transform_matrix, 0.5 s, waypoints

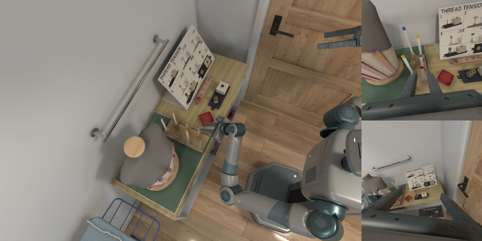R 232 -556 631, 87 -2 -50, -24 -90 -38, 128. L 684 -99 259, 73 -9 -68, -12 -99 0, 30. Base. Camera 491 353 1571, 24 -32 -92, -93 -35 -13
right matrix: 0.439 -0.237 0.866 0.232 -0.445 -0.895 -0.019 -0.556 0.780 -0.377 -0.499 0.631; gripper: 0.128
left matrix: 0.678 -0.119 0.725 0.684 -0.082 -0.993 -0.086 -0.099 0.730 -0.001 -0.683 0.259; gripper: 0.030
base: 0.000 0.000 0.000

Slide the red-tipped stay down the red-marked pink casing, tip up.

right matrix: 0.439 -0.237 0.867 0.232 -0.445 -0.895 -0.020 -0.556 0.781 -0.377 -0.498 0.631
left matrix: 0.678 -0.129 0.724 0.714 -0.089 -0.992 -0.093 -0.102 0.730 -0.002 -0.684 0.231
